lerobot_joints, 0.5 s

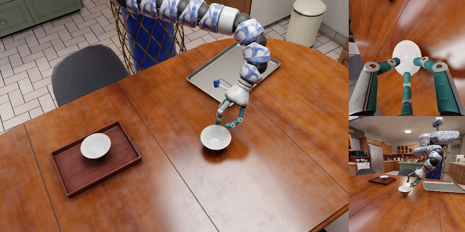R joints 27 27 -30 1 -47 -35 -71, 882 -183 103, 12 -66 -75, -13 73 -67, 34, tips 0 -25 146, 21 13 146, -21 13 146. Torso joints 512. Camera 1448 -649 1027, -58 27 -77, 51 86 -7
{"j1.pos": 27.2, "j2.pos": 27.0, "j3.pos": -30.5, "j4.pos": 0.7, "j5.pos": -47.0, "j6.pos": -34.7, "j7.pos": -71.0, "grip.pos": 24, "thumb_x.pos": 0.0, "thumb_y.pos": -25.3, "thumb_z.pos": 146.4, "index_x.pos": 21.4, "index_y.pos": 12.5, "index_z.pos": 146.4, "middle_x.pos": -21.4, "middle_y.pos": 12.9, "middle_z.pos": 146.3, "t1.pos": 511.9}

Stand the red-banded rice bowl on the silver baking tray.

{"j1.pos": 25.6, "j2.pos": 26.7, "j3.pos": -30.4, "j4.pos": 1.0, "j5.pos": -47.7, "j6.pos": -34.6, "j7.pos": -71.9, "grip.pos": 24, "thumb_x.pos": 0.0, "thumb_y.pos": -25.9, "thumb_z.pos": 146.2, "index_x.pos": 21.3, "index_y.pos": 12.9, "index_z.pos": 145.8, "middle_x.pos": -21.1, "middle_y.pos": 12.6, "middle_z.pos": 146.3, "t1.pos": 511.9}
